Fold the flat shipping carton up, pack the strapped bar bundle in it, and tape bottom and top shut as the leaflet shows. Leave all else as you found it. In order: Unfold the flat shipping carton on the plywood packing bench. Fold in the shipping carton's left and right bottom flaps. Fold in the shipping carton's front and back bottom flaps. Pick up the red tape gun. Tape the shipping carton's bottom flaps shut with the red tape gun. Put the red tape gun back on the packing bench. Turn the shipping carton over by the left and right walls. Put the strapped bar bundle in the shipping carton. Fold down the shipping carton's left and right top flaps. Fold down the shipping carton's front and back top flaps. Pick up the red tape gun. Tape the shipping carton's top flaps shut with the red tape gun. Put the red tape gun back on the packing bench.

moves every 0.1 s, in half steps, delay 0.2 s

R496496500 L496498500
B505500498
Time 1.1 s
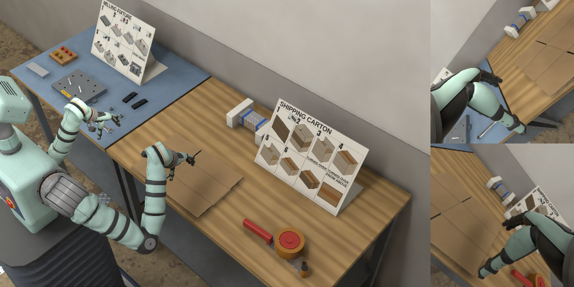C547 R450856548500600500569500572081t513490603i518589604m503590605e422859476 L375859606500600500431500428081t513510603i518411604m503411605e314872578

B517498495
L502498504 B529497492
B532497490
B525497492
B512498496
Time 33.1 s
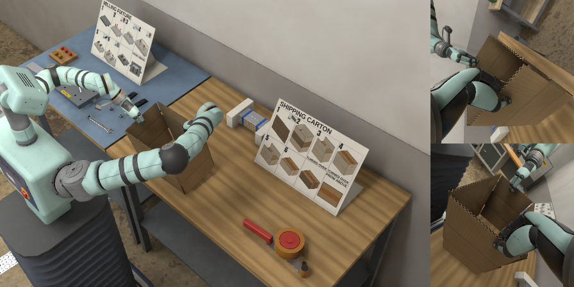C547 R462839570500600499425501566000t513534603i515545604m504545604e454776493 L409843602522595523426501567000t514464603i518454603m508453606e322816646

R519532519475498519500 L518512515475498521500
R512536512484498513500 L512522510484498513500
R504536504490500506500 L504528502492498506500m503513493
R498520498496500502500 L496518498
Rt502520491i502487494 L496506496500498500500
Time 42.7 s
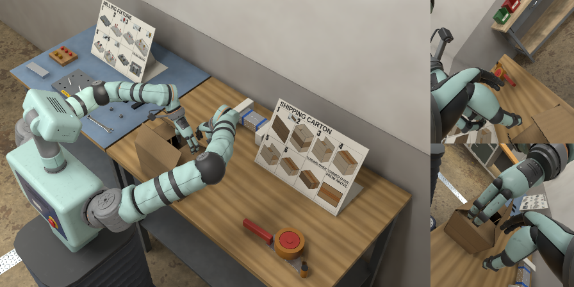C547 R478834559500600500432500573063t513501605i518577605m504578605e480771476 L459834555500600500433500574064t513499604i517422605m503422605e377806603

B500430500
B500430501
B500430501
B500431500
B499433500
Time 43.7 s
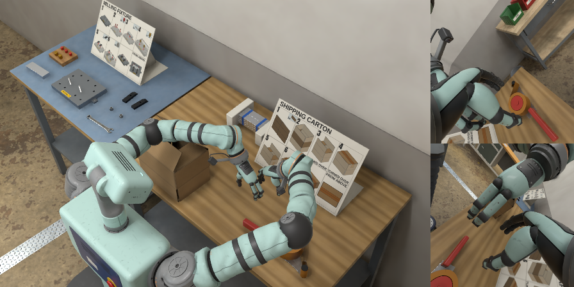C547 R530834506500600500432500573063t513501605i518577605m504578605e533771424 L512834502500600500432500574064t513499604i517422605m503422605e429806550

B500457500
B500463500
B500470500
B499477501
B500484501
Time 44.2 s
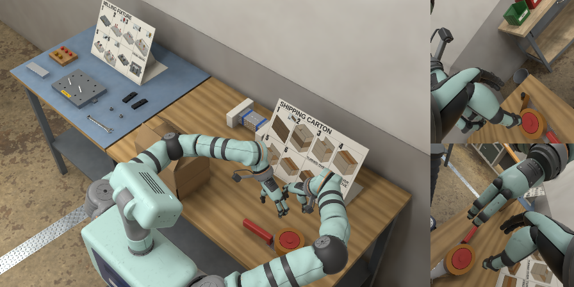C547 R547834489500600500432500573063t513501605i518577605m504578605e551771406 L529834485500600500432500574064t513499604i517422605m503422605e447806532

B500491500
hold
hold
hold
hold
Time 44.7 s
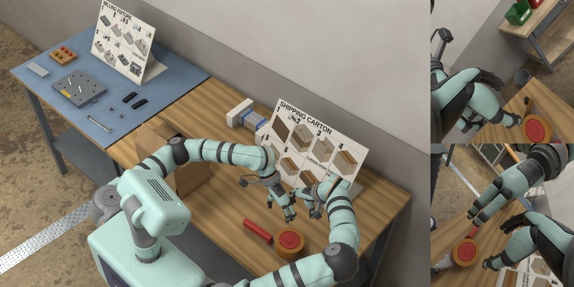C547 R551834485500600500432500573063t513501605i518577605m504578605e556771401 L533834481500600500432500573064t513499604i517422605m503422605e452806527

hold
R508496492498512508500t500498500i500503500m500502500 L492514508500486500500t500497500i500502500m500501500
R514492488495526518500t500492500i500508500m500507500 L483530521500472500500t500491500i500507500m500507500
R510492490495530522500t500488499i500511499m500512500 L479536529500466500500t500488500i500512500m500512500
R504492492495530520500 L477536531500466500500t500494500
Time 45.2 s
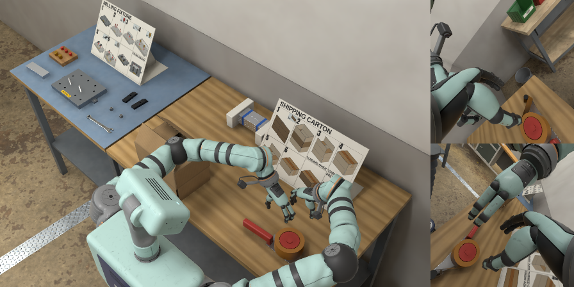C547 R552834484496600499437498577065t512501605i518578605m504579605e556772400 L531837483500600500427500568062t513498604i517423605m503423605e451807528

R500494490497530520500i500505499 L477536531500466500500t500495500i500505500m500505500
R494494490497530522500 L477536531500466500500t500497500
R490494490497530522500 L477536531500468498500t500488499i500506499m501503499
R488494490499528522500 L477538533500468500500t500501500i500501500m500501500
R484494491501528522500 L477536533500466500500t500494499i500505499m500504499
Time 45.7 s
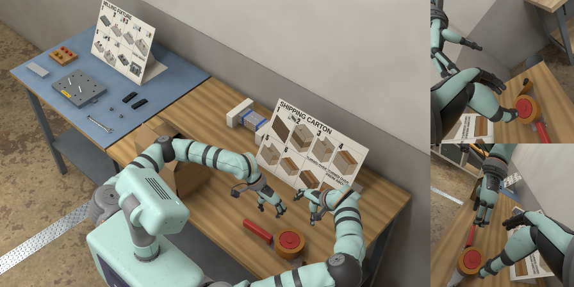C547 R552833482475597500463491592081t512490603i518589604m504590606e558773394 L526848492500600500409500541041t513487604i517434605m503433606e441811534

R480496493501530524500 L477536533500466500500t500504500i500498500m500499500
R478496493501530524500 L477536533500468500500
R478496491503528522500 L477536533502468500500t500504501
R476498491505526524500 L477538533502466500500
R476498491505526524500 L479536531500466500500
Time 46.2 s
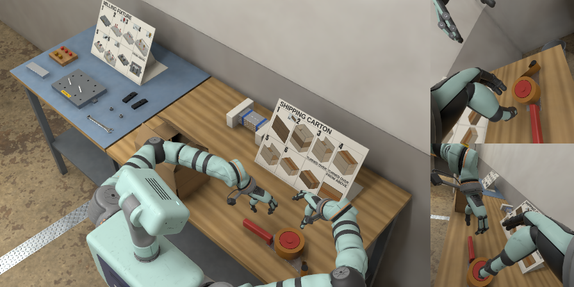C547 R547832480456589510493485599081t512490603i518589604m504590605e558774386 L521859501500600500401500511037t513485604i517436605m503435605e432816537

R478498491505528524500 L479536529500466500500
R480498493507528524500 L479536527500466500500
R482500493507526526500 L481536527502468500500
R486500492507524526500 L483536525502468500500
R490500492509524526500 L483536523500466500500
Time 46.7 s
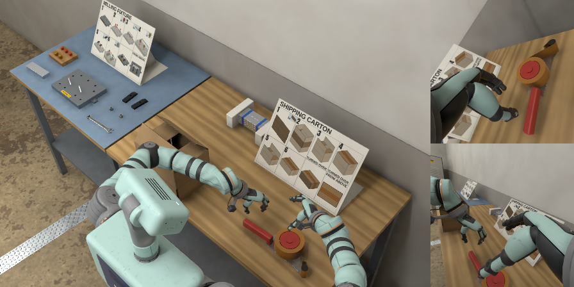C547 R542832479442576529523481596081t512490603i518589604m504590605e559777377 L515869510500600500402500478040t513487605i517435605m503434605e426822538

R494500492511524526500 L485536522500466500500
R500500490511522526500 L487536518502466500500
R506502490511520528500 L487536516502466500500
R514502490513520528500 L488534514500468500500
R522502491513520528500 L490534510500468500500
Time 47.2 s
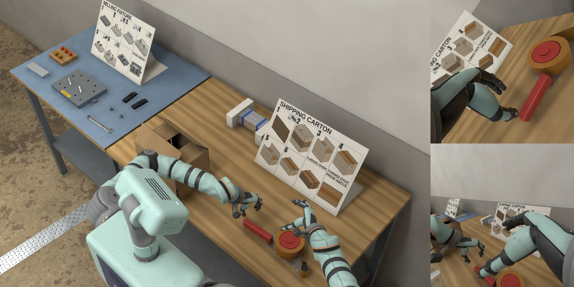C547 R541832477433556549548482586081t512490603i518589604m504590605e560787368 L512880516500600500415500448040t513487605i517435605m503434605e424830536

R530502491513518530500 L494534508502466500500
R536502491513516532500 L496532504502468500500
R544502489515514533500 L496518500500482500500
R550502488515512533500 L496504500
R554502488513510532500
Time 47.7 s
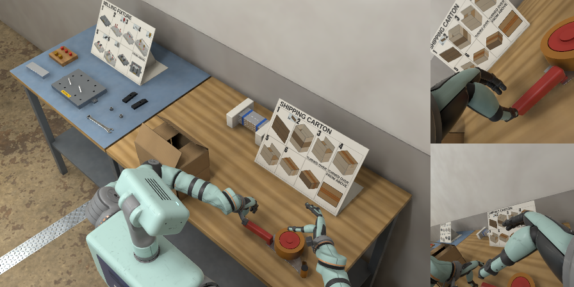C547 R549832475430530565566490575081t512490603i518589604m504590605e558805359 L511890519500600500434500425040t513487605i517435605m503434605e426838531

R556502490513508534500
R556500490513506534500
R556500490513504534500
R554502490511500534500
R548502490509498536500
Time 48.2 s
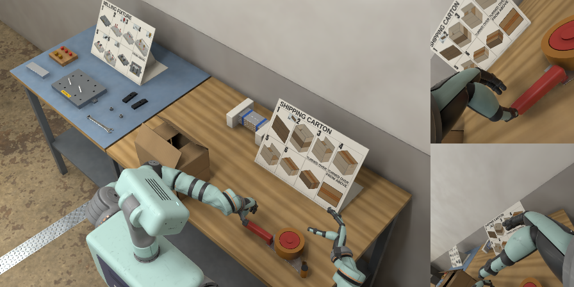C547 R566833472431499572572503569081t512490603i518589604m504590605e556815357 L510890519500600500434500425040t513487605i517435605m503434605e426838531

R538500489507496536500
R526498491507494532500
R512498494503498520500
hold
R496496500500500500500
